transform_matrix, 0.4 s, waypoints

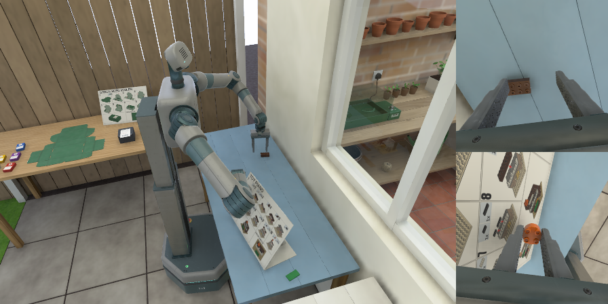R 304 -288 124, 0 0 -100, -92 -39 0, 30. L 510 303 82, -1 0 -100, -100 5 1, 82. Base. Camera 238 -1368 1358, 2 80 -60, 99 -7 -7
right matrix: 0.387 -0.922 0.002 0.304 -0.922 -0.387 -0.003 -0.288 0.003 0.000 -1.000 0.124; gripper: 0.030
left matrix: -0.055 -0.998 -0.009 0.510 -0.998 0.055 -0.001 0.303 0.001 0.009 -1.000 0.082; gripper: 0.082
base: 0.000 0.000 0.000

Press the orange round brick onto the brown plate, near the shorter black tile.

right matrix: 0.269 -0.963 0.000 0.260 -0.963 -0.269 -0.004 -0.127 0.004 0.001 -1.000 0.141; gripper: 0.000
left matrix: -0.079 -0.997 -0.002 0.552 -0.997 0.079 -0.002 0.334 0.002 0.002 -1.000 0.058
